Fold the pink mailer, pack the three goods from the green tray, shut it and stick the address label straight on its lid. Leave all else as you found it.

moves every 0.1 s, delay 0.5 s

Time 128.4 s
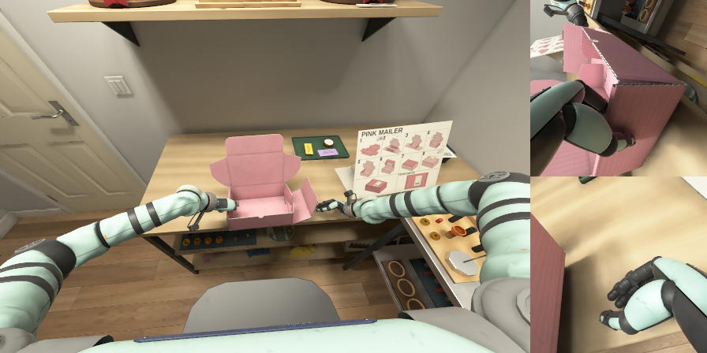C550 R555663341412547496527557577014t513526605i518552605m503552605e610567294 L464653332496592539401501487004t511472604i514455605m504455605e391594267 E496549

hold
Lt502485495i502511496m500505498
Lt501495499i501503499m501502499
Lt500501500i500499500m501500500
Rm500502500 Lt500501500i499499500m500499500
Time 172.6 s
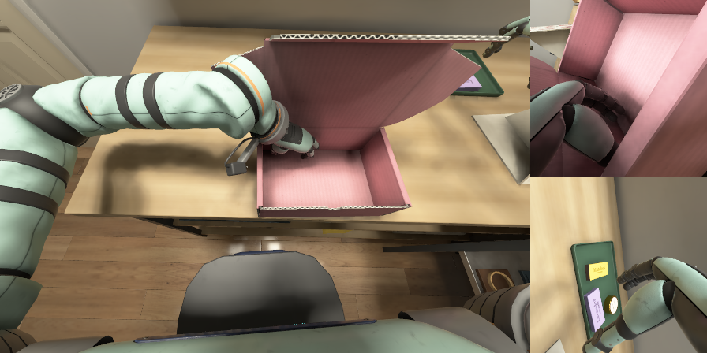C566 R608549326547587517465500594079t513494604i517584605m503585605e629514231 L514582298500596528400499503045t512490604i519434605m503431605e419552290 E496549

Li499498500
Li499497500
Li499497500
Li500496500
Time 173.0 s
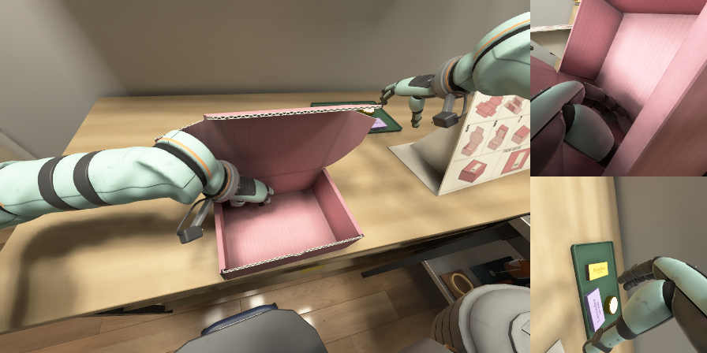C549 R577555348540587529441500581079t513494604i517584605m503585605e624519262 L495588295492596527403499475044t512490604i519436605m503431605e406557260 E479533

hold
Li500497500
L500498499501500500500i500497501
R500499503 L503493499504501500500
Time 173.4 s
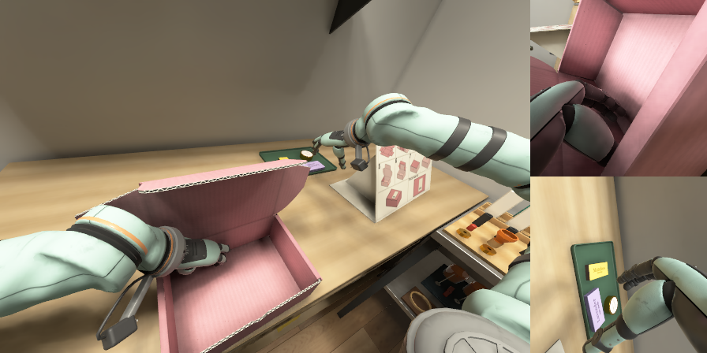C536 R554560358534587536427500568079t513494604i517584605m503585605e615524282 L482593290487596525409499458044t512490604i518435605m503431605e401562240 E468523

R499501507500501500500 L506487499508503500500i500499500
R499502509501502499500 L513488504509504501500i500501500
R499501509501502499500 L519493510508503502500i500502499
R499501509500502500500 L520496513507502502500
R500501510501502500500 L517497514506502502500
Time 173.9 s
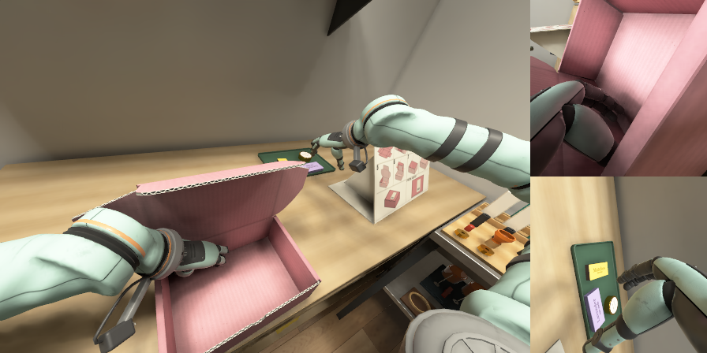C536 R553560358534587536427500568079t513494604i517584605m503585605e615524283 L482593291487596526409499458047t512490604i518430606m503431605e401562240 E468522

R499501509501502499500 L503497518504502501500
R499501509 L488497521
R498501509501501499500 L480498523501501500500
R498501509501502499500 L479499524500501500500
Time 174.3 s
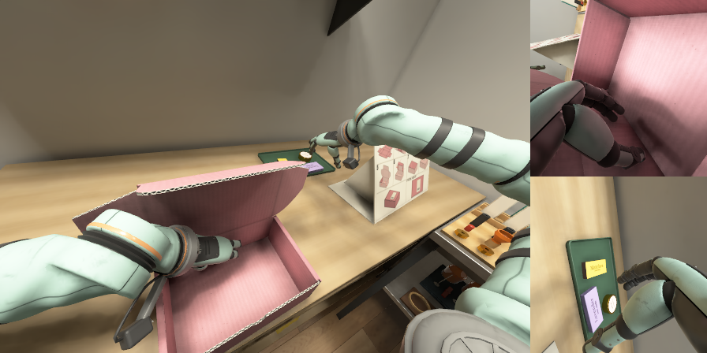C536 R553561363535587536428500570079t513494604i517584605m503585605e614525286 L489589294486591538407502462046t512490604i518431605m503431605e405562243 E468522

R499501509501502500500 L481499523500501500500
R500501509501502500500 L481499523501501500500
R499501509 L481498523501501500500
R498501509501501499500 L481498523
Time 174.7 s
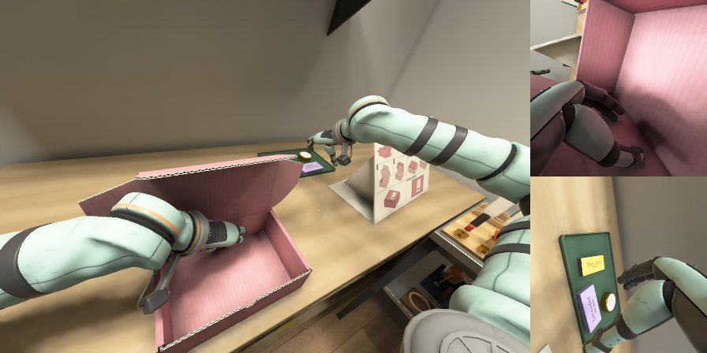C536 R553563367537586535430501572079t513494604i517584605m503585605e611527290 L488589303486590542407502465046t513490604i518432605m503431605e408562246 E468522

R499501509501502499500 L480498524500501500500
R500501510 L482497521
R501501515501502500500 L491488501
R502501521501503499500 L501477479
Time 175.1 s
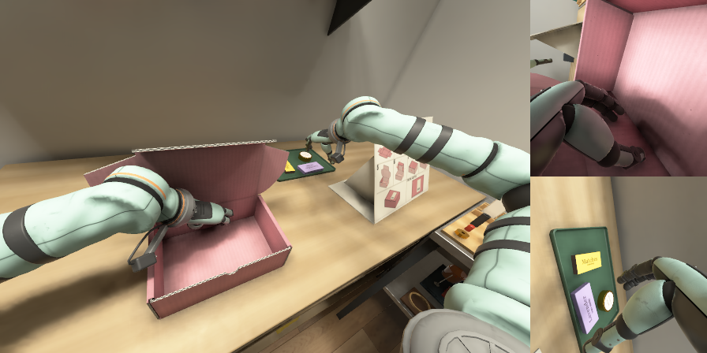C536 R552564372538586535432500574079t513494604i517584605m503585605e609528293 L479589314487590542406502466046t513490604i518432605m503431605e407563245 E468522

R503501524501503499500 L503467469
R503501525501503499500 L500461467i500499500
R503502525501503499500 L494461467
R503502525502503499500 L487463468499498498500t500502500i500498500m500498500
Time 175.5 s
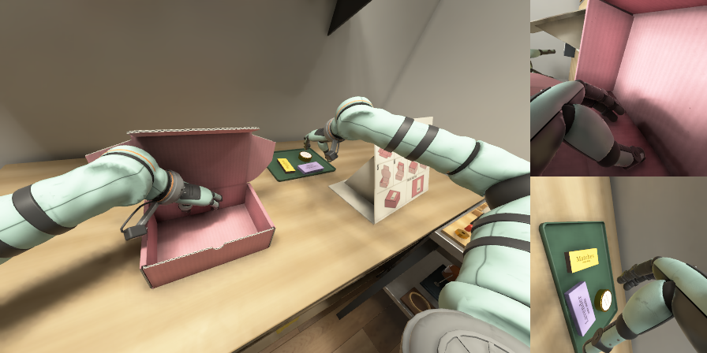C536 R552565377540585534434500575079t513494604i517584605m503585605e607530297 L472588323488590542405502468046t513490604i518432605m503431605e408563245 E468522

R503502525502502499500 L475471469498496496500
R503502525502502499500 L464481469497494494500t500502500i500498500e472498466
R503503524501502499500 L457486470496492493500t500503500i500497500m500497500
R502504524501502499500 L454488470496492493500t500502500i500498500m500499500
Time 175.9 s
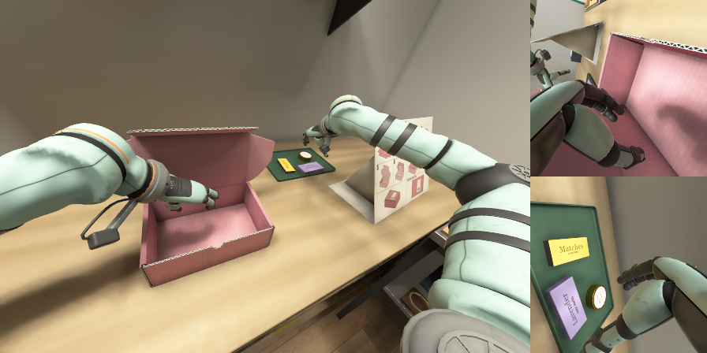C536 R554567389543584533438501578079t513494604i517584605m503585605e602533303 L472574311487589543405502467046t513490604i518431605m503431605e402554242 E468522

R503506524e480507513 L454487470496492493500t500504500i500496500m500496500
R503507523 L455487470496492492500t500502500i500498500m500498500
R502508523 L455488470496492492500t500504500i500496500m500496500
R502510522501500500500 L456490472496493493500
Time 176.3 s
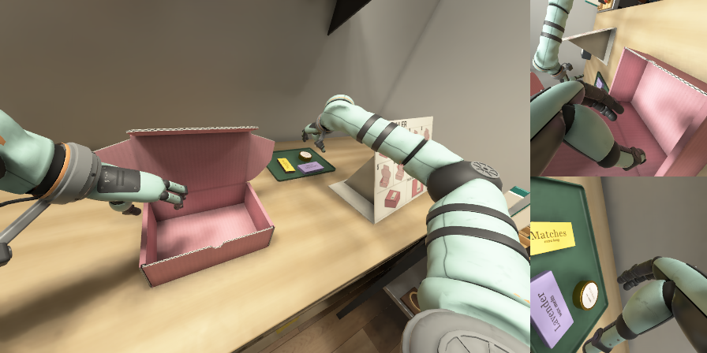C536 R555569400545584532441501581079t513494604i517584605m503585605e596537309 L460563298491591540408508461050t512492604i518429605m503429605e392547229 E468522

R501506513 L471493482497495496500
L490497493
R501498500 L499498498
hold
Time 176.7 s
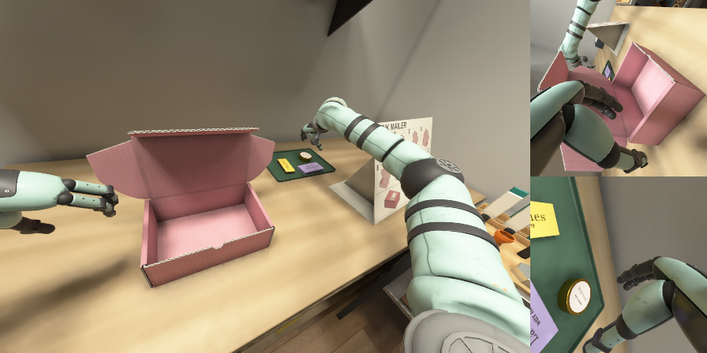C536 R556573412545583531442501581079t513494604i517584605m503585605e588541315 L441558285497593535415516449056t512495604i518426605m503426605e382547208 E468522

hold
hold
hold
R501498497
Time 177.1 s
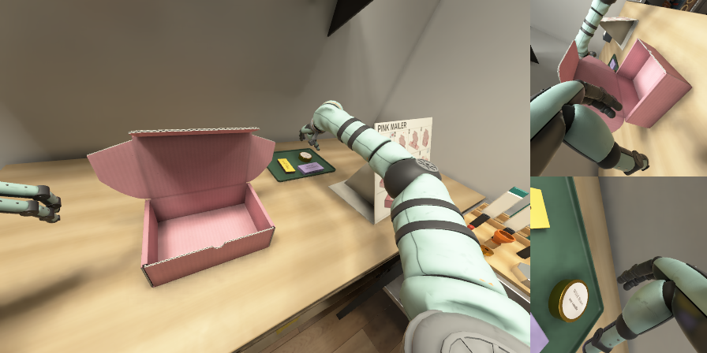C536 R557576417545583531442501582079t513494604i517584605m503585605e582544318 L431556279500595533419519444061t512497604i518424605m503424605e380546194 E468522

R501497497 L500499498
hold
hold
R500498498
hold
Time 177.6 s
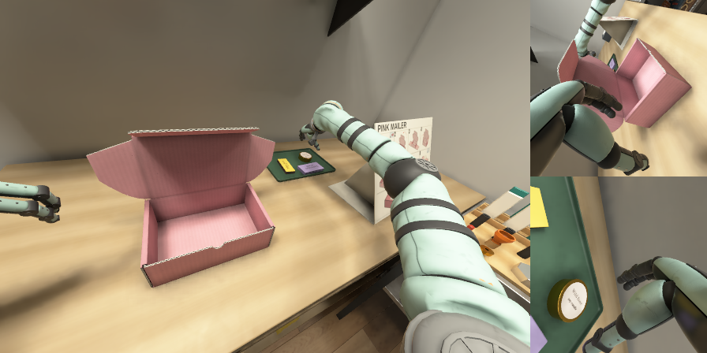C536 R557576417545583532442501582079t513494604i517584605m503585605e582544318 L431556279500595532419519444061t512497604i518424605m503424605e379546194 E468522

R501507500
R503525504
R504533506t500502501i500498501
R502527503t500509502i500493501m500497500
R501518500t500504500i500496500m500496500
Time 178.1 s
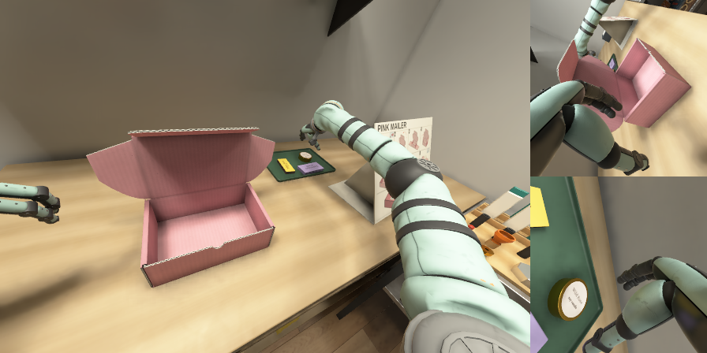C536 R557575417545583532442500582079t513494604i517584605m503585605e582544318 L431556279499595532419519444061t512497604i518424605m503424605e379546194 E468522

R500514498t500504501i500498500m500499500
R500511497t500495499i500502499m500499500
Rt500498500i501500500
Rt500509501i500493501m500496500
